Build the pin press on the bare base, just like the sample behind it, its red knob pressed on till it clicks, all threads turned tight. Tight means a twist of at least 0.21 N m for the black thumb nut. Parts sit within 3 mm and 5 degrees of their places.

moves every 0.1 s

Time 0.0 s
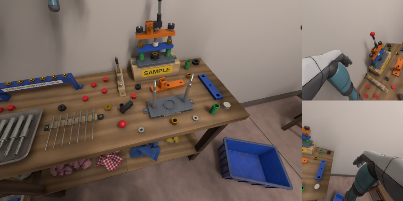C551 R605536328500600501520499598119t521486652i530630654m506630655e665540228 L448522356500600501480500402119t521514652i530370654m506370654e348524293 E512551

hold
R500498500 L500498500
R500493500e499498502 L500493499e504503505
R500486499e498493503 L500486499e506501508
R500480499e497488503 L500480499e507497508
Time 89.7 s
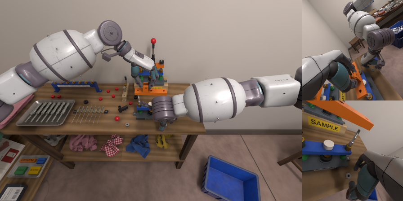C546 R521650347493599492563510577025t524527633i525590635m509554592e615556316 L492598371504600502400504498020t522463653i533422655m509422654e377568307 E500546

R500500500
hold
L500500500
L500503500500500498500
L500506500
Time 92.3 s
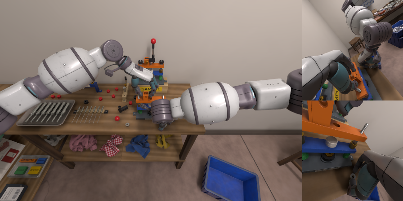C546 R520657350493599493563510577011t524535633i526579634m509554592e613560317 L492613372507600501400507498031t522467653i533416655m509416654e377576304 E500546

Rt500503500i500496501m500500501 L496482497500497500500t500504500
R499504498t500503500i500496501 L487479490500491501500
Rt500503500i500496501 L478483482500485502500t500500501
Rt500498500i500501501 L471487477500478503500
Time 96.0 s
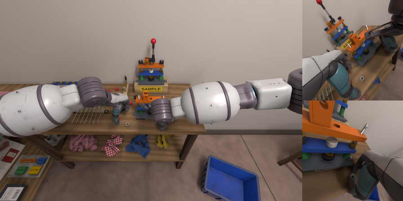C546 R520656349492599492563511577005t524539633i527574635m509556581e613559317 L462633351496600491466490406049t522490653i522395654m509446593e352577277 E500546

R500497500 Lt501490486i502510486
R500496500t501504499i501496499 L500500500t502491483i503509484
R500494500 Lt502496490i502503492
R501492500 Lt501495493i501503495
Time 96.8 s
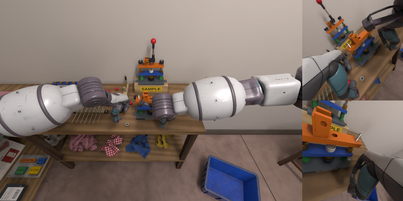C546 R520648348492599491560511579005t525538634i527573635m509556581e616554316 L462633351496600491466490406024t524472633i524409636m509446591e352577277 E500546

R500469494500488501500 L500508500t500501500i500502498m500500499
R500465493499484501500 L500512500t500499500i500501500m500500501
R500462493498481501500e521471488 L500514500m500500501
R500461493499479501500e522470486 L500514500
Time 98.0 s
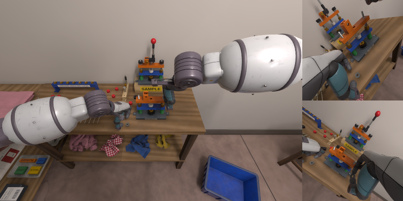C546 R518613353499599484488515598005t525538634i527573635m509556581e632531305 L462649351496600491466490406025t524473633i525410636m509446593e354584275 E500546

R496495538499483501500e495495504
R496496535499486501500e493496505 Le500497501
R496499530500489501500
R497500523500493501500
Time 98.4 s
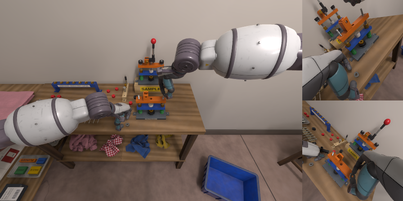C546 R517611367502599483469517593005t525538634i527573635m509556581e629529307 L462650352496600491466491406025t524473633i525410636m509446593e354584275 E500546

R499507514500496500500
R500507507
R500504503
hold
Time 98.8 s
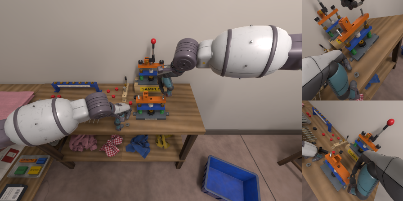C546 R517614371503598483465517592005t525538634i527573635m509556581e627531308 L462651351496600491466490406025t524473633i525410636m509446593e354584275 E500546

hold
hold
R500502500503500500500
R499505500505500500500
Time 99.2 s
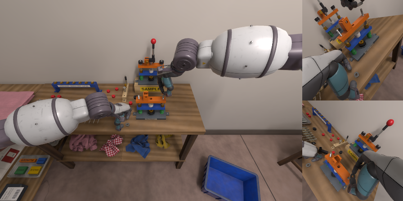C546 R517614371503599484465516592005t525538634i527573635m509556581e628531308 L462651351496600491466490406025t524473633i525410636m509446593e354584275 E500546

R499507499504500500500
R499508500503500500500
R499512500
R500515500
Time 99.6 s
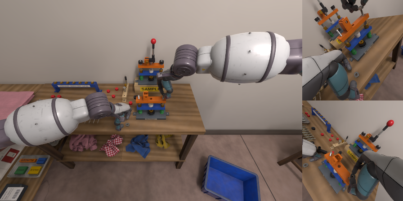C546 R516617371503599489465511593005t525538634i527573635m509556581e628533308 L462651352496600491466490406025t524473633i525410636m509446593e354584275 E500546

R500516500
R500514500
R500509500
hold
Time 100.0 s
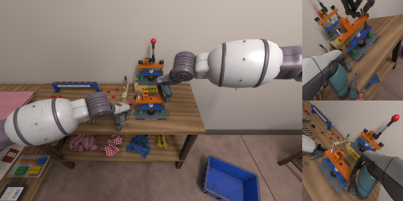C546 R516623371503599489465512593005t525539634i527573635m509556581e627536309 L462651351496600491466490406025t524473633i525410636m509446593e354584275 E500546

R500500500
hold
hold
R500501500t500502499i500498499 L503509501t500497500i501504500
Rt500500501i500499500 L507516501t500495500i501505500
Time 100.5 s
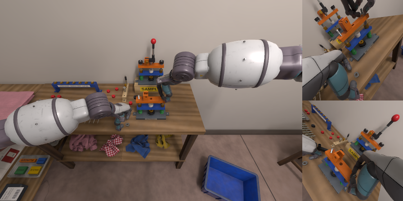C546 R516623371503599489465511593005t524538634i527573635m509556581e627536309 L462651352496600491466490406024t524473633i525411636m509446593e354585275 E500546

Rt500499500i500501500 L507519500499500501500i501505500
L504515500i501505500
Rt500498500i500502500 L501509500t499498500i500505500
Rt500498500i500502500 L500506499t500498500i500504501
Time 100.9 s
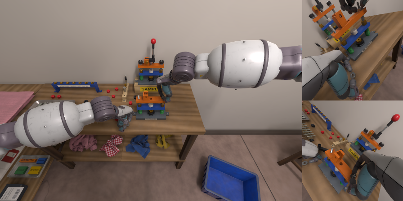C546 R516623371503599489465511593007t524537634i527575635m509556581e627536309 L464656352496600491466490406016t524468633i526418634m509446593e357588276 E500546

Rt500495500i499505500m500500501 Lt500497500i500504501
R500498501t500493501i499509500m500499506 Lt500497500i500504501
R499489501500499500500t500496500m500499508e501490499 Lt500496500i501504501
R498479503501497500500t500499499i499505500m500499508 Li501504501
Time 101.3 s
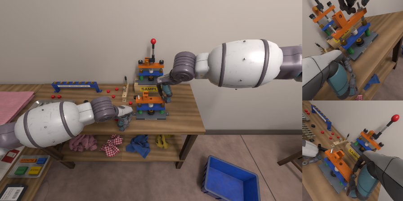C546 R516622371503599489465511593017t524531635i526583635m509555586e627535309 L464657353496600492466491406010t524464633i526422634m509446593e357588276 E500546

R494476510502492500500i499501500m500500506 Lt500497500i500504501
R490480519503488501500t500501499 Lt500497500i500504501
R486486529504483502500 Lt500497500i500504501
R483492535505479503500 Lt500500499i500500501
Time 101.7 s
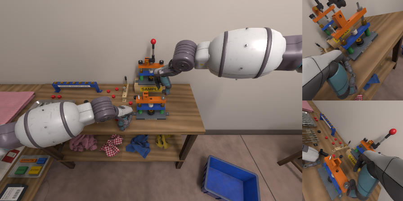C546 R512613378503600494451507587017t524532633i525584635m509554592e625532310 L464657353496600491466491406006t524462634i527425635m509446593e357588276 E500546

R481497539506476504500e486504511 Lt500498498i500501499m500500497
R481499539506477505500m500500501e484506512 Lm500501496
R483499535505482504500 Lt500496499i500503500m500500496
R486499529503488504500 Lm500500496
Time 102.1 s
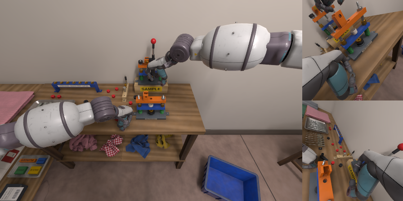C546 R505612393499600501427498568016t524532633i525584635m509554593e619533315 L464657352496600491466490406005t524461633i527425634m509446589e357588276 E500546

R492501517502493502500 Lm500500496
Lm500500496
R500500501 Lt501497499m500500496
Lm500500496
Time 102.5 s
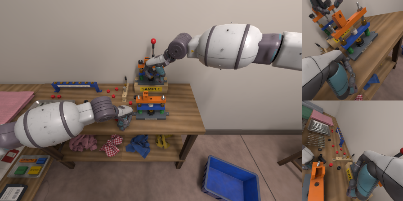C546 R503612398497600503423496563016t524532633i525584635m509554593e616536317 L464656352496600491466490406005t524461633i527425634m509446584e357588276 E500546

hold
Rt500499501i500502502 Lm500499498
Rt500492510i500511512m499501514
Rt501480519i502527519m498513538
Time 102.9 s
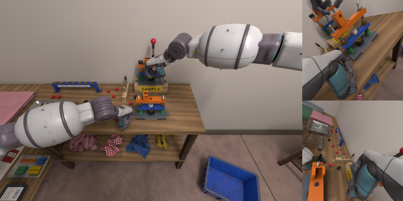C546 R503612398497600503423496563021t524530637i525589641m509554597e616536317 L464656352496600491466490406006t524461633i527426634m509445581e357588276 E500546

Rt501467518i503537514m499547555
Rt498465508i506530504m501571543
Rt497477500i507515499m502550519
Rt497489498i505505499m502528502
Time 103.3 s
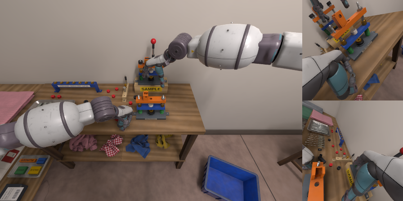C546 R503612398497600503423496563112t523491653i531629654m508618655e616536317 L464656352496600491466490406006t524461633i527426634m509445581e357588276 E500546

Rt499495499m501512500
Rm500508500
hold
Rt500502500
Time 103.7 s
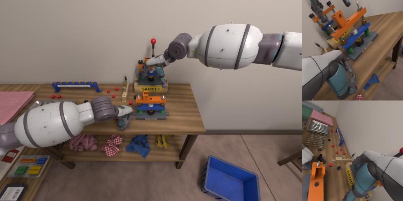C546 R503612398497600503423496563119t522486652i533630654m509630655e616536317 L464656352496600491466490406006t524461633i527426634m509445581e357588276 E500546

Rt499509502i500496501m500497500
R500501500t499512502i500493501m500493500 L499503498
Rt500512501i500491501m500490500 L499502498
Rt500511500i500490500m500490500
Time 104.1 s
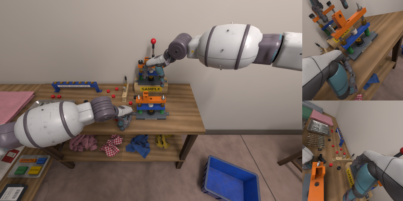C546 R503612398497600503423496563100t522500654i533620655m509621655e616536316 L464656352496599491466490406006t524461633i527426635m509445581e357588276 E500546

Rt500509500i500490500m500490500 L499501499
Rt500509500i500491500m500490500 L499500499
Rt500510500i500491500m500489500 L500499500
Rt500510500i500490500m500489500 L500498500i501504499
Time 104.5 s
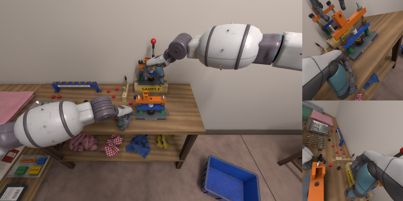C546 R503612398497600503423496563074t522512654i533607655m509607655e616536316 L464656352495599490466489406005t524461633i527426635m509445581e357588276 E500546

R502502500t500509500i500490500m500489500 L500497500
R505505499t500508500i500490500m500489500 L500497500
R508507498t500501500i500496500m500495500 L500496500
R509508497t500501500i500496500m500496500 L500494500
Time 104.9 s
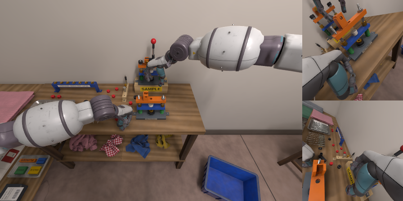C546 R505614397497600503423496563057t522519654i533597655m509596655e618536316 L464655352495599491466489406005t524461633i527426635m509445581e357587276 E500546

R509508498t500499499i500498499 L500491500
R509509498t500504499i500496499m500497499 L500488500
R509509498t500502500i501499500m500499500 L500482501e497490503
R509509497t500502500i500499500m500498500 L499476502e497487505
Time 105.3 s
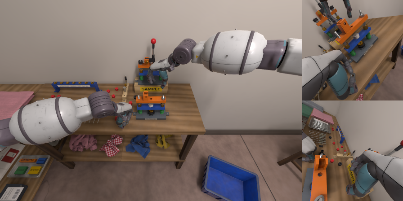C546 R509618396497600503423496563052t522522653i534594655m509594654e620538314 L464649352495599491466490406005t524461633i527426635m509445581e356585277 E500546

R509508498t500505500i500497500m500497500 L499469503e497485506
R509508498t499500500i500499500m500501500 L499464503499500500500
R509507498t500499500i500501500 L499456505
R509508498 L498453505498501500500
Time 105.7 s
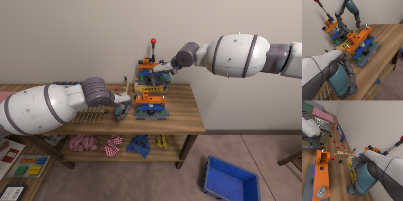C546 R513621395497600503423496563051t521523653i533594654m509594655e623540312 L464633354495599490466489406005t524461633i527426635m509445581e355579279 E500546

R509508498 L500457507
R509508498 L504463509e505484515
R507507498e504500497 L513471515499500500500
L521476521
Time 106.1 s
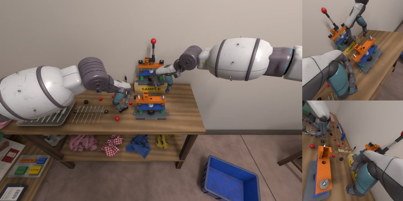C546 R516623395497600503423496564052t521522653i533594654m509595655e625541311 L465620357496599489466488407005t524461633i527426635m509445581e356573285 E500546

L527480526498500501500
R500501500499500500500 L528483527
L527486526
L523490522
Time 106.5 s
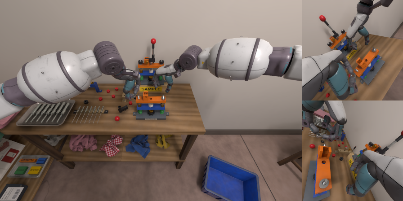C546 R516624395497600502423496564052t521522653i533594654m509595655e625541310 L477612369495599486466485407005t524461633i527426635m509445581e368572297 E500546

L517497516
L510504509
L504507504
R499500500
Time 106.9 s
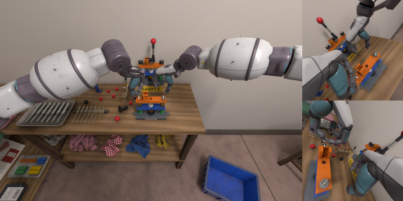C546 R516623395497600502423496564052t521522653i533594654m509595655e625541311 L481613372494599487466486407005t524461633i527426635m509445581e373573302 E500546

hold
hold
hold
L500503500503500498500
L500505500505500496500
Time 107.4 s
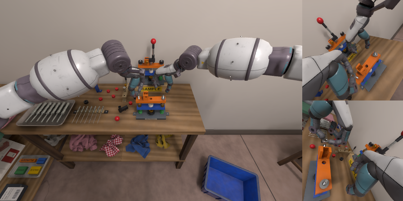C546 R516623395497600502423496564052t521522653i533594654m509595655e625541311 L481613372495599488466487407005t524461633i527426635m509445581e373574301 E500546

L500507499506500495500
L500506499505500496500
L500511499503500498500e494504493
L500514500
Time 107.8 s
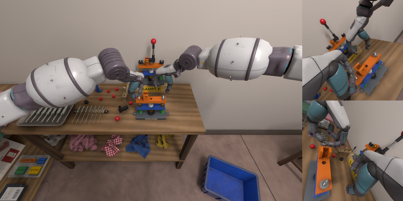C546 R516623395497600502423496564052t521522653i533594654m509595655e625541311 L482617372500600495465495406005t524461633i527426635m509445581e370577298 E500546

L500517500
L500517500
L500510500
hold
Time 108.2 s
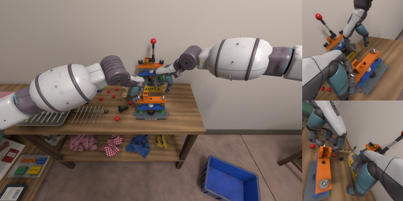C546 R516624395497600502423496564052t521522653i533594654m509595655e625541311 L482622372500600495465495406005t524461633i527426636m509445581e370579296 E500546

L500501500
L500501500
hold
Lt500498500i500502499
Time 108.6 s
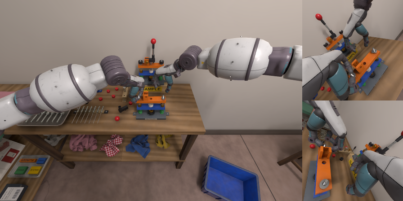C546 R516623395497600502423496564052t521522653i533594654m509595655e625541311 L482622372500600495465495406005t524461633i527426636m509445581e370579296 E500546

R499500500 L500502500t500500501i500501500
Lt500501500i500499500
hold
Lt500502500i500499500
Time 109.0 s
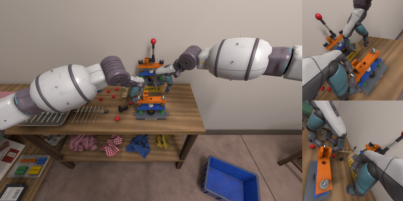C546 R515623395497600502423496564052t521522653i533594654m509595655e625541311 L482623372500600495465495406007t524462633i527425636m509445581e370579296 E500546

Lt500502500i500498500
L500500500t500506501i499494500m500500501
Lt500508501i498489499m500501506
L499496500t500505500i498489499m500501509
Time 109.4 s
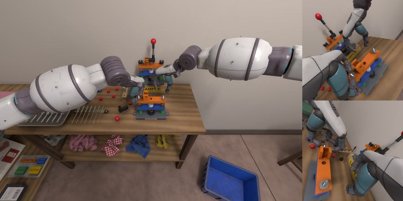C546 R515623395497600502423496564052t521522653i533594654m509595655e625541311 L482623372500600495465496406018t524469634i526417635m509446585e370579296 E500546

L498489500500499500500t500501500i499494500m500500508
R492503502 L490487502500497500500t500498500i500500501m500500505
R479507504 L476492505501494500500i500503501m500500503
R461513504 L458500508501488500500m500500502e478493482
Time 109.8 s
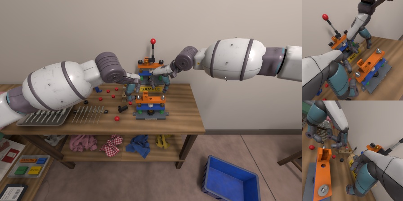C546 R510625396497600502423496564052t521522653i533594654m509595655e621541313 L475619374500600496471496404017t524468634i525415636m509446592e367578295 E500546

R446519504 L443505511501482500500e473493476
R436523505 L436507513501477500500e474495474
R435524507 L435508513501474500500e478497475
R441525513 L439507513502473501500e483497479
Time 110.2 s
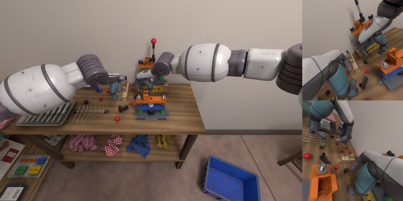C546 R486634398498600502423497563052t522522653i533594654m509595655e604546323 L450621378502600498503497400017t524468634i525416636m509446592e358575285 E500546

R451525521 L442506512502472502500e487498484
R465523523 L444506513502472502500e491499488
R481522515 L444507513501472502500e492500490
R494515507 L442506513501472502500e494499492
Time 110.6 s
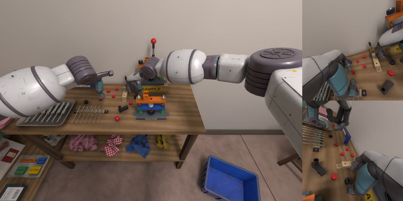C546 R473643404498600501423497563052t522522653i533594654m509595655e586553329 L427624383501600500541500409017t524468634i525416636m509446592e353574279 E500546

R500508502 L440505513501472502500e495499494
L439505514501474502500e496499495
L437506514501476503500e497499495
L442506513501480503500e497498496
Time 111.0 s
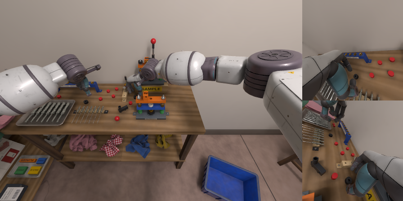C546 R473644405497600502423496563052t522522653i533594654m509595655e586554329 L401626389499600502570502428017t524468634i525416636m509446592e351574276 E500546

L453505511501485502500e497498496
L471504507500492501500
L487501504500497501500
hold
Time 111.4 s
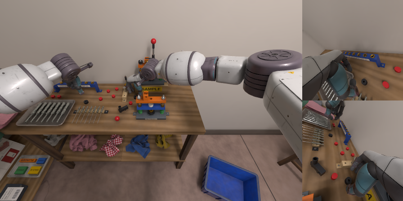C546 R473644405497600502423496563052t522522653i533594654m509595655e586554329 L391627391498600502577503436017t524468634i525416636m509446592e350573275 E500546

hold
hold
R500509500t500501500i500499500m500498500
R500518499t500505500i500495500m500495500
